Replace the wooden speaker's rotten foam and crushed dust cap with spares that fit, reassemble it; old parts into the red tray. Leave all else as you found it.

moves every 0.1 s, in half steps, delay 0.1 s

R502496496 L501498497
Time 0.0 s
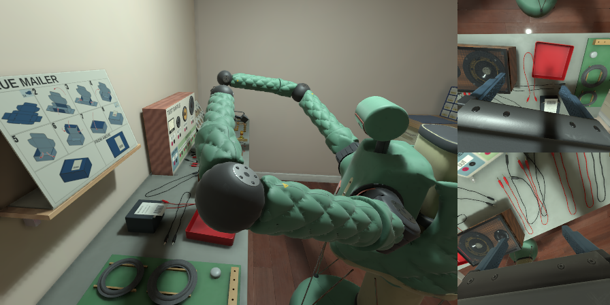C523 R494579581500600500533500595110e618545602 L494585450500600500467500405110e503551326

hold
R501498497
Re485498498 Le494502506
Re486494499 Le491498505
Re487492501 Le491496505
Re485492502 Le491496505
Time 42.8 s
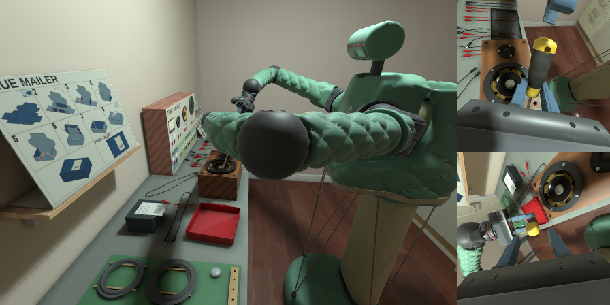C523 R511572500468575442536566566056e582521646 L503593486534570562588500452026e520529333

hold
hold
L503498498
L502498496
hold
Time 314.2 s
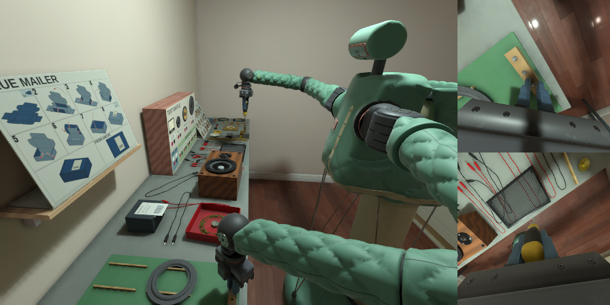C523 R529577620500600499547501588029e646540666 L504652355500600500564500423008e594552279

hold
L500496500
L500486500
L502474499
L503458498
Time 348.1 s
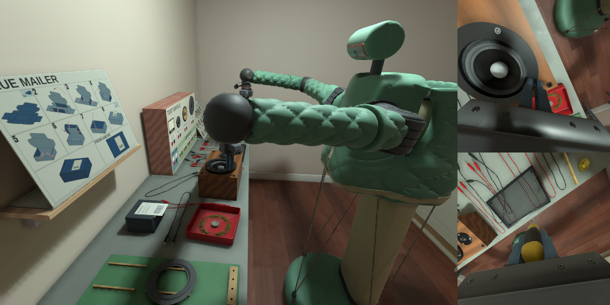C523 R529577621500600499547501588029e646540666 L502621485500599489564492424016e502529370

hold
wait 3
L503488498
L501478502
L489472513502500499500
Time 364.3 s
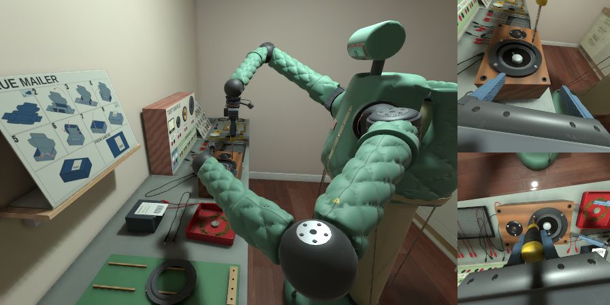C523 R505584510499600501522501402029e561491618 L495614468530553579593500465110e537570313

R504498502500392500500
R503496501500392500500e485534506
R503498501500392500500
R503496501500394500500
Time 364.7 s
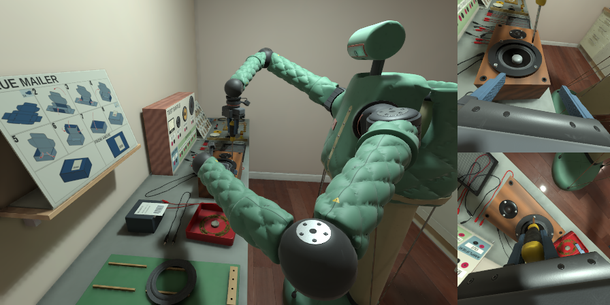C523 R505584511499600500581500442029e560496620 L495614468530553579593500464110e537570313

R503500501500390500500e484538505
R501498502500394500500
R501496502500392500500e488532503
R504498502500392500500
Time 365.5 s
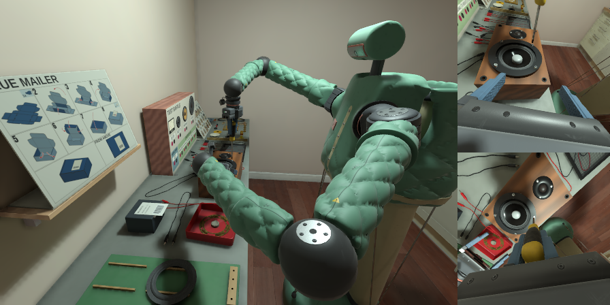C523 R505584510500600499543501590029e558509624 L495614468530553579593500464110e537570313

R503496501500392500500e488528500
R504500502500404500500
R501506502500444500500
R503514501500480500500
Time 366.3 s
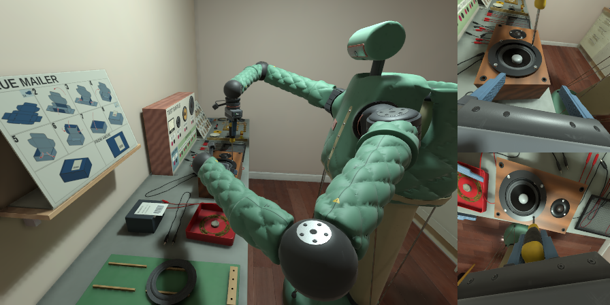C523 R505586510500600500470500595029e556515625 L495614468530553579593500464110e537570313

R501504502500608500500e498484492
R502504503499612503500
R504504502499612503500e499484491
R501504502501612502500
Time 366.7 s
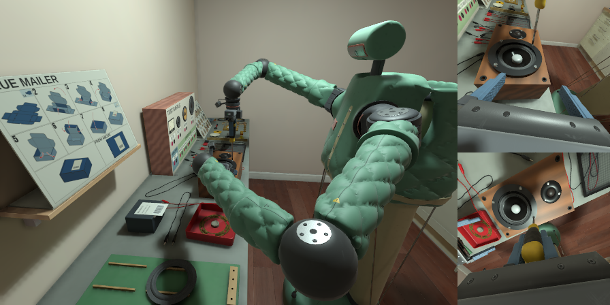C523 R505586510500600499552500586029e557509624 L495614468530553579593500464110e537570313

R501504502501614502500e496482489
R502504503499612503500
R502504503499612503500e498482489
R502504503501612502500
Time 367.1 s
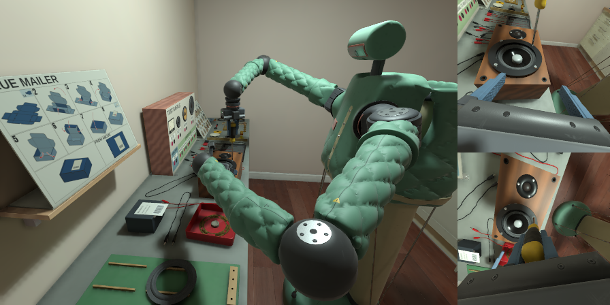C523 R505586510500600499598500518029e558504622 L495614468530553579593500464110e537570313

R503504501501612502500e497474483
R503504501501614502500
R502504503501614502500e497476483
R502502503501614502500
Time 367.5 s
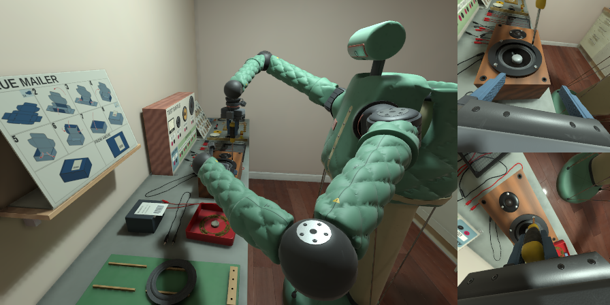C523 R505586510500600500579500439029e559497620 L495614468530553579593500464110e537570313

R504502502501612502500e496474481
R504502502501610502500
R504502502501614502500e497468476
R501502502503612501500
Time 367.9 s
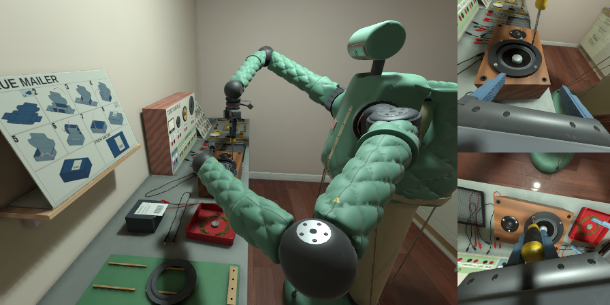C523 R505586510500600499517500402029e560492618 L495614468530553579593500464110e537570313

R501502502503614501500
R502502503501614502500e498468473
R502502503501614502500
R504502502501612502500e497462467
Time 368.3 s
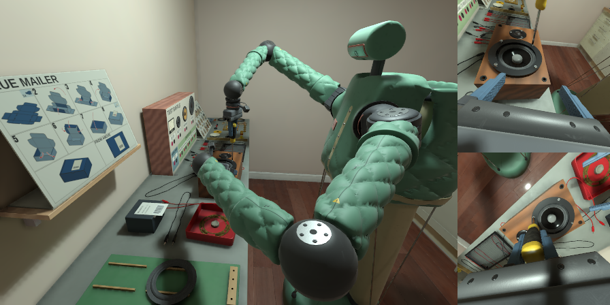C523 R505586510500600500438500421029e562484614 L495614468530553579593500464110e537570313

R504502502501604502500
R502502503500568500500
hold
hold
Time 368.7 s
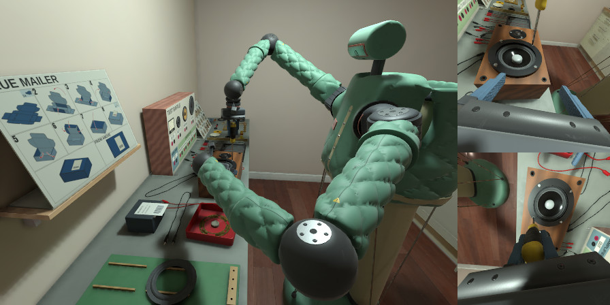C523 R505586510500600500402500480029e563477609 L495614468530553579593500464110e537570313

R504500502501502502500
hold
hold
R503492501502492499500
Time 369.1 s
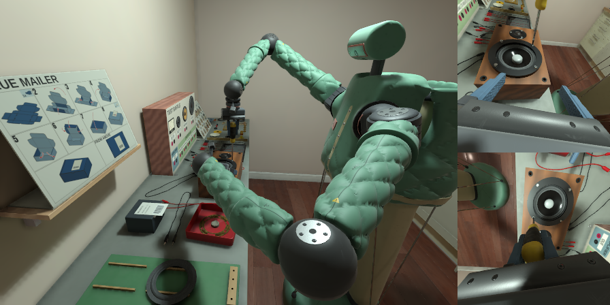C523 R505586510500600500402500481029e563477609 L495614468530553579593500464110e537570313

R501486502502476499500
R501488502500440500500e489524509
R504494502498406501500e485540518
R504496502498390501500
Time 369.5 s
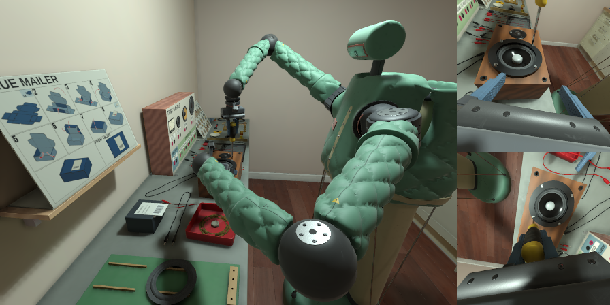C523 R505585510500600500409501458029e563478610 L495614468530553579593500464110e537570313

R504496502501388502500
R504498502501388502500e482544513
R503498501500390500500
R503498501500392500500e484542512
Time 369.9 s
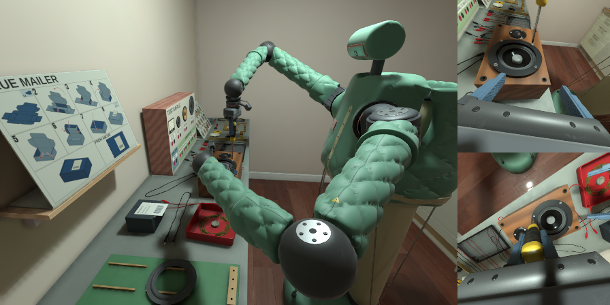C523 R505584510499600501471500404029e562487616 L495614468530553579593500464110e537570313

R503498501500392500500
R504498502500392500500e487538510
R502496503500394500500
R502496503500390500500e486538508
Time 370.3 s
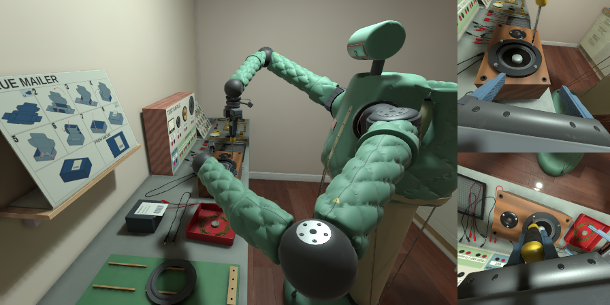C523 R505584510499600500559501419029e560497620 L495614468530553579593500464110e537570313

R501498502500392500500
R503498501500392500500e487536505
R503498501500394500500
R503496501500390500500e489532504
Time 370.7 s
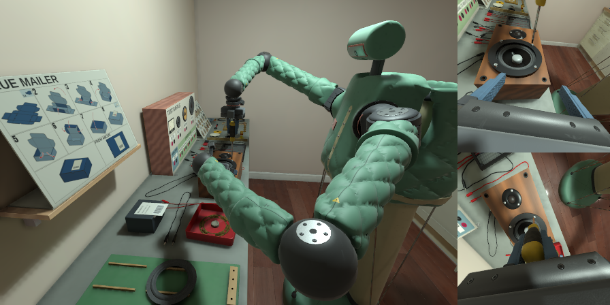C523 R505584510499600500599501488029e559503622 L495614468530553579593500464110e537570313

R502498503500390500500
R503498501500390500500e488530503
R503498501500390500500
R503498501500392500500e487526498
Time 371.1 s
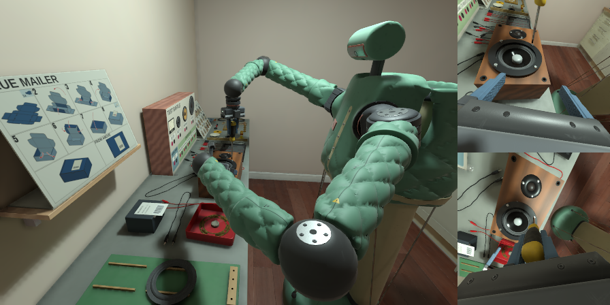C523 R505584510499600499582501557029e558507624 L495614468530553579593500464110e537570313

R503498501500392500500
R503496501500392500500
R504498502500392500500e487530498
R501500502500402500500
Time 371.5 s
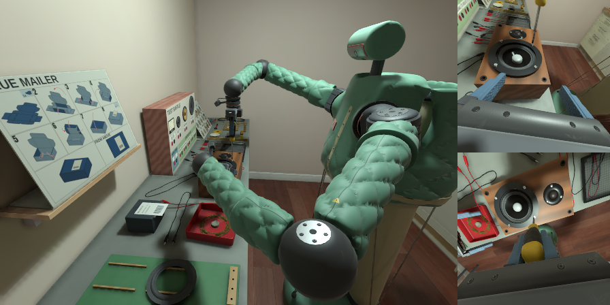C523 R505584510500600499503501600029e557514625 L495614468530553579593500464110e537570313

R503506501500444500500
R504512502500480500500
hold
R501502502500512500500e494500494
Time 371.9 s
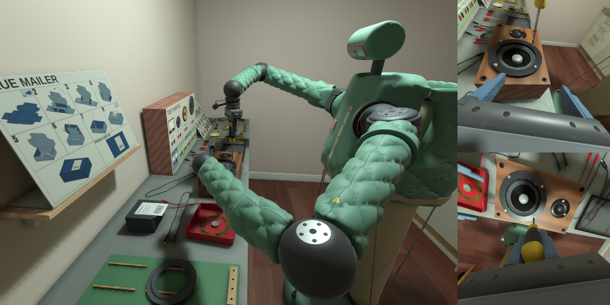C523 R505586510501600500467501594029e556516625 L495614468530553579593500464110e537570313

R501502502500552500500
R503502501501592502500e497490495
R503502501499610503500
R502502503498612501500e500484493
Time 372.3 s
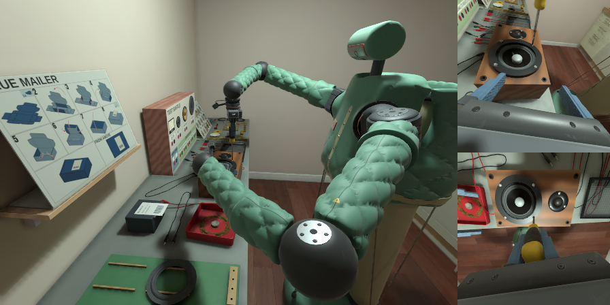C523 R505586510500600500513500599029e556513624 L495614468530553579593500464110e537570313

R502502503498612501500
R501502502501610502500e498484492
R501502502501614502500
R501502502501614502500e497482490
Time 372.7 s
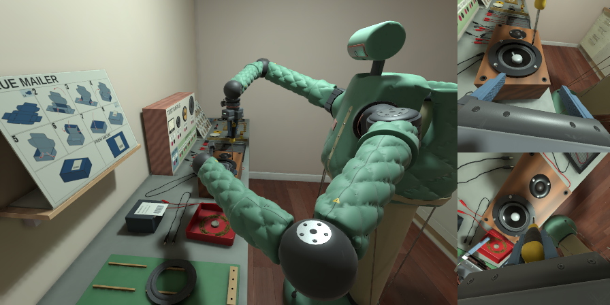C523 R505586510501600500582500557029e557508623 L495614468530553579593500464110e537570313

R504502502499612503500
R504502502499614503500e499476487
R501502502501612502500
R501502502501612502500
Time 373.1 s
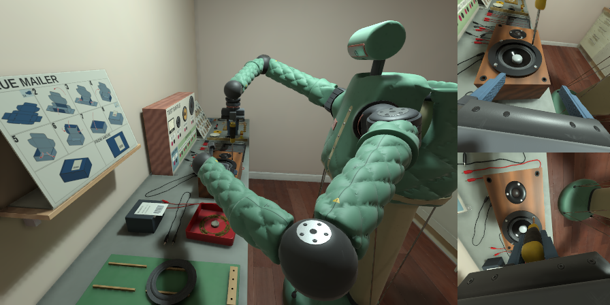C523 R505586510500600499599500486029e558504622 L495614468530553579593500464110e537570313

R501502502501614502500e496478486
R502502503501612502500
R504502502501612502500e497476483
R503502501501610502500
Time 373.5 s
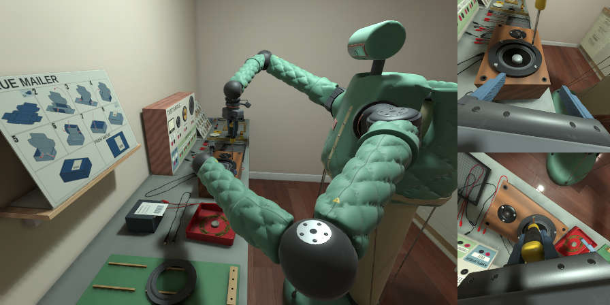C523 R505586510500600499547499412029e559496620 L495614468530553579593500464110e537570313

R503502501501610502500e496472477
R501502502501612502500
R501502502501612502500e496472477
R501502502501612502500
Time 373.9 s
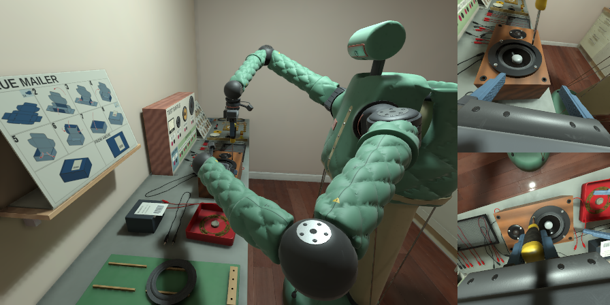C523 R505586510500600500465500406029e561489616 L495614468530553579593500464110e537570313

R502502503501610502500e498468473
R502502503501614502500
R503500501501602502500
R503492501501556502500
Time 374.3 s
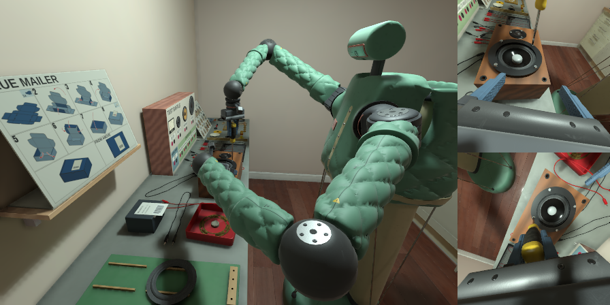C523 R505586510500600500411500454029e562483613 L495614468530553579593500464110e537570313

R502486503500500500500
R502486503500446500500e491520508
R504492502500406500500e485534514
R505496501500390500500e481544516
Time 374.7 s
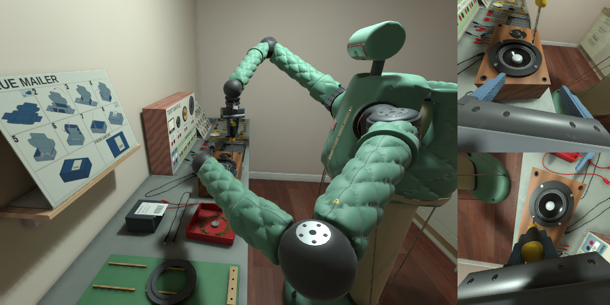C523 R505584510500600501413501450029e562483613 L495614468530553579593500464110e537570313

R504498502500386500500
R501498502498390501500e485544514
R503498501498390501500
R503496501500392500500e484542512
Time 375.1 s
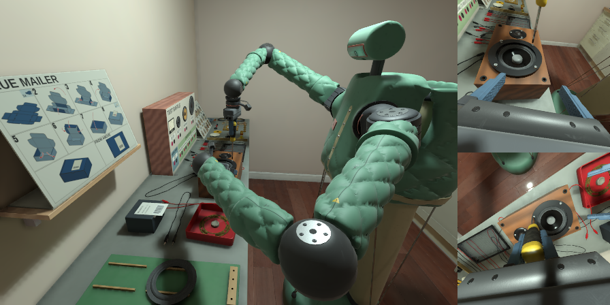C523 R505584510500600500480500402029e561492618 L495614468530553579593500464110e537570313

R504498502500392500500e485538509
R502498503500390500500
R502498503500390500500e486538508
R503498501500390500500
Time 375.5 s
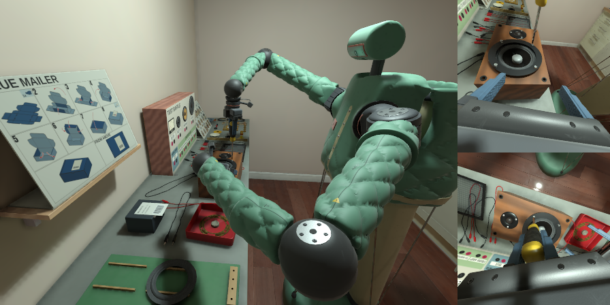C523 R505584510499600500550501413029e560497620 L495614468530553579593500464110e537570313

R503498501498390501500e490534506
R503498501498392501500
R503496501500392500500e489532504
R502498503500394500500
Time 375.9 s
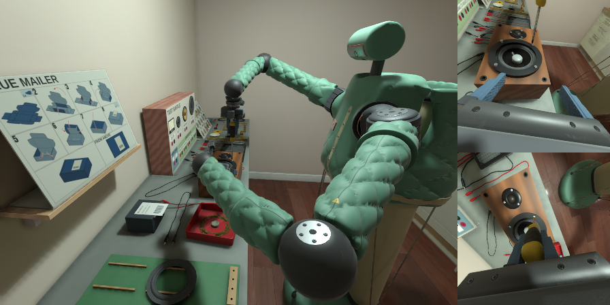C523 R505584510499600499599501489029e558505623 L495614468530553579593500464110e537570313

R501498502500392500500e488530503
R503498501500390500500
R503496501500392500500e487526498
R503498501500390500500
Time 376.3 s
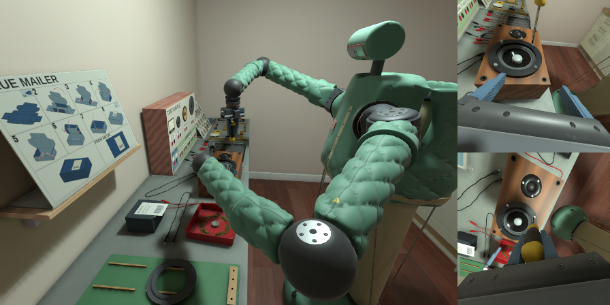C523 R505585510500600499576501565029e557510624 L495614468530553579593500464110e537570313

R503496501500392500500e488528500
R504498502500390500500
R503496501500392500500e488526500
R503498501500404500500
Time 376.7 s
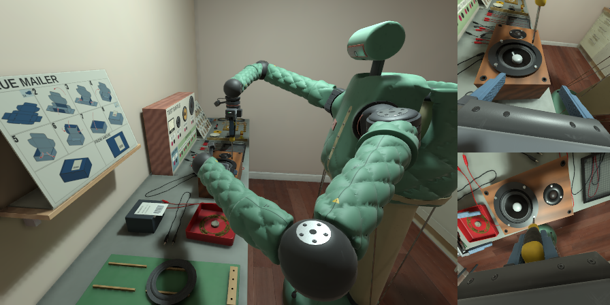C523 R505584510500600499513501599029e557514625 L495614468530553579593500464110e537570313

R501496502500442500500
R502500503500480500500
hold
hold
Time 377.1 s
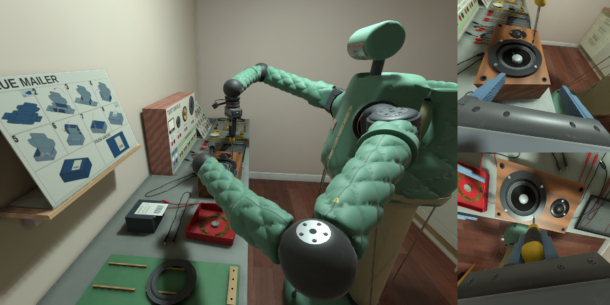C523 R505585510501600500467501595029e556517625 L495614468530553579593500464110e537570313

R503504501
R503512501
R503510501
R503502501499506503500e496502498
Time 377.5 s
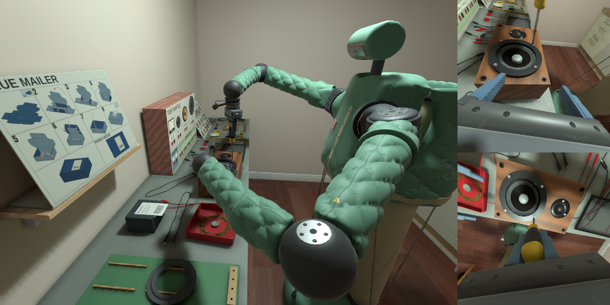C523 R505586510501600500468500595029e555518625 L495614468530553579593500464110e537570313

R504502502499546503500e499496498
R501502502498588501500e499490494
R501502502500608500500
R503502501500610500500e497490495
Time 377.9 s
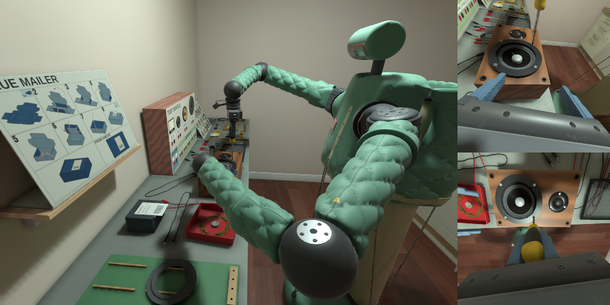C523 R505586510500600500501500600029e556515625 L495614468530553579593500464110e537570313

R504502502499612503500
R504502502499614503500e500482493
R501502502498614501500
R501502502498610501500e498482489
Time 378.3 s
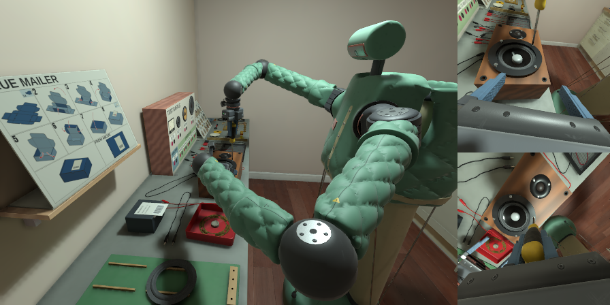C523 R505586510500600500575500566029e557511624 L495614468530553579593500464110e537570313

R503502501501612502500
R503502501501614502500
R503502501499612503500e497486490
R504502502499610503500
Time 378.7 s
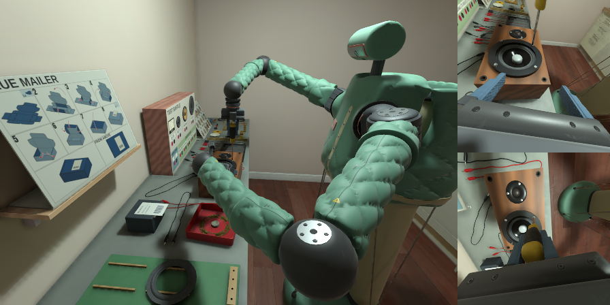C523 R505586510500600500598500479029e558505622 L495614468530553579593500464110e537570313

R504502502499614503500e499476487
R501502502501612502500
R501502502501614502500
R503502501501610502500e497476483
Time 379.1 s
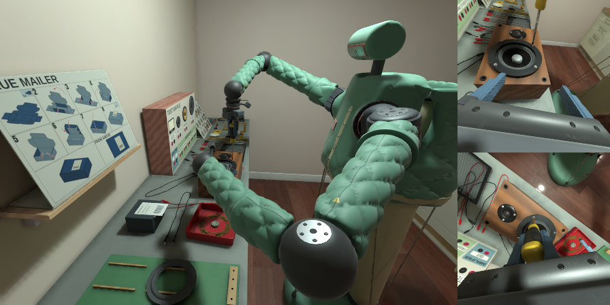C523 R505586510500600500557500418029e559500621 L495614468530553579593500464110e537570313

R503502501501610502500
R503502501501612502500e496474481
R502502503501612502500
R502502503501612502500e497472479
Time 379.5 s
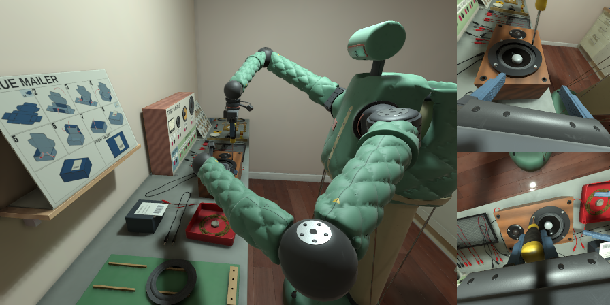C523 R505586510500600500468500405029e560492617 L495614468530553579593500464110e537570313

R501502502501612502500
R503502501501612502500e495468473
R503500501501604502500
R502494503501564502500
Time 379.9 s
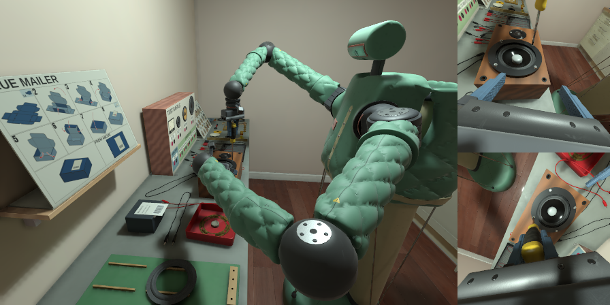C523 R505586510500600500413500451029e561486614 L495614468530553579593500464110e537570313

R502486503500506500500
R502484503500450500500e493518504
R504492502501408502500e487532510
R505496501500392500500e483542515
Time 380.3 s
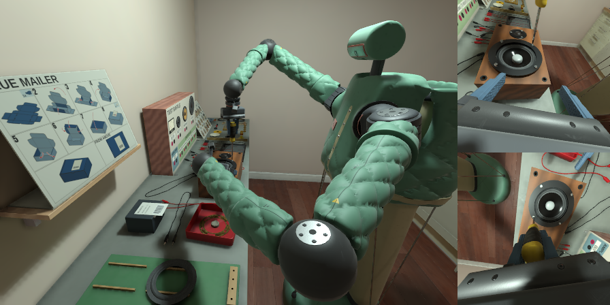C523 R505585510500600500408500461029e562484614 L495614468530553579593500464110e537570313

R504496502500392500500
R503498501500392500500e484542512
R503498501500392500500
R503498501500390500500e486538511
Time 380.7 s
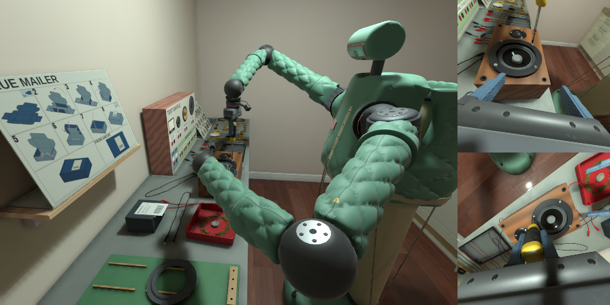C523 R505585510500600501466500406029e560492618 L495614468530553579593500464110e537570313

R504498502498392501500
R504498502500392500500e487538510
R502498503500390500500e487536505
R501496502500392500500
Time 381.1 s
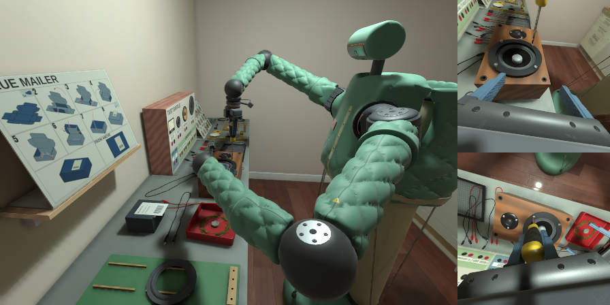C523 R505585510499600500556501417029e559500621 L495614468530553579593500465110e537570313

R503498501500394500500e489532504
R503498501500390500500
R503496501500390500500e489532504
R501498502500390500500
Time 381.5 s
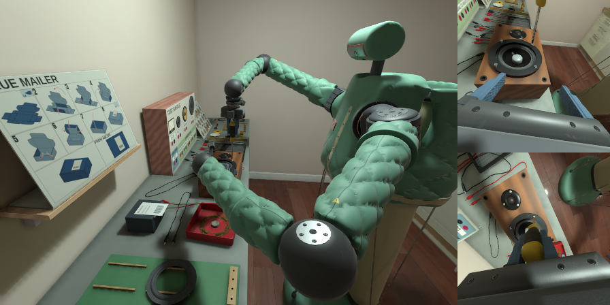C523 R505585510499600500597501474029e558505623 L495614468530553579593500464110e537570313

R501498502500390500500e489526502
R504498502500392500500
R503496501500392500500
R503498501500392500500e488528500
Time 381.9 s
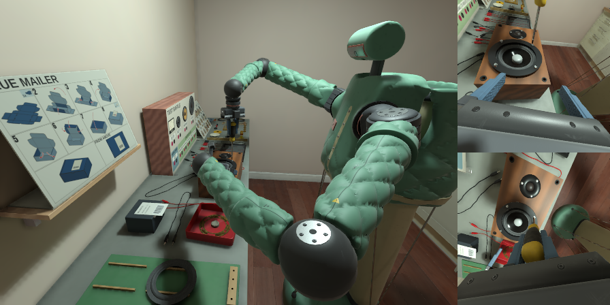C523 R505585510499600499584501554029e557510624 L495614468530553579593500464110e537570313

R503498501500394500500
R503496501500392500500e489522497
R504498502500390500500
R503498501500396500500
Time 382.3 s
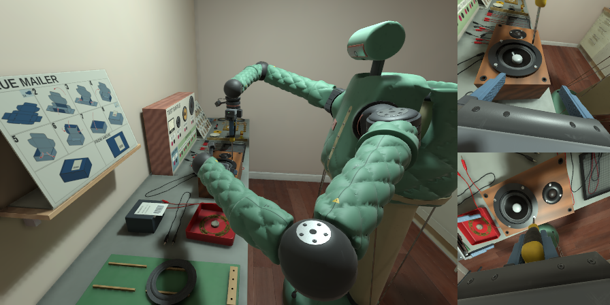C523 R505585510500600499507501600029e556516625 L495614468530553579593500464110e537570313

R503506501500434500500e489522497
R501512502500474500500
R502508503
R503502501498504501500
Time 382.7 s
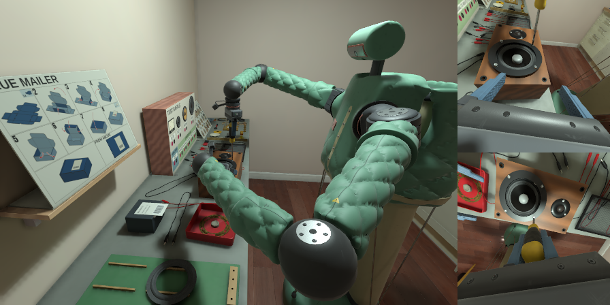C523 R505586510501600500467500595029e555518625 L495614468530553579593500464110e537570313

R503502501498542501500
R503502501500586500500e497490495
R501502502498608501500
R503502501498612501500e500488496
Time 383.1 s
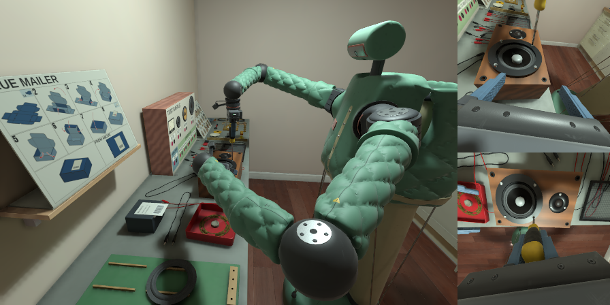C523 R505586510500600500509500600029e556516625 L495614468530553579593500464110e537570313

R503502501498612501500
R501502502498612501500e499488494
R501502502498614501500
R503502501499614503500e499486494
